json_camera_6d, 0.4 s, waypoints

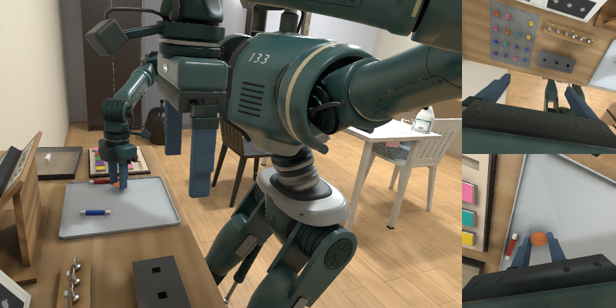R -322 81 938, -9 94 34, 81 26 -52, 32. L -54 10 382, -9 93 34, -37 -35 86, 110. Base. Camera 455, 9 -93 -34
{"right": {"position": [-0.322, 0.081, 0.938], "rotation": [0.576, -0.227, 0.785, 0.812, 0.264, -0.520], "gripper": 0.032}, "left": {"position": [-0.054, 0.010, 0.382], "rotation": [-0.923, 0.050, -0.381, -0.373, -0.352, 0.858], "gripper": 0.110}, "base": [0.000, 0.000, 0.000]}

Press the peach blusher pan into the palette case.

{"right": {"position": [-0.325, 0.035, 0.968], "rotation": [0.577, -0.226, 0.785, 0.812, 0.264, -0.520], "gripper": 0.024}, "left": {"position": [-0.054, 0.010, 0.382], "rotation": [-0.923, 0.049, -0.381, -0.373, -0.352, 0.858], "gripper": 0.110}, "base": [0.000, 0.000, 0.000]}
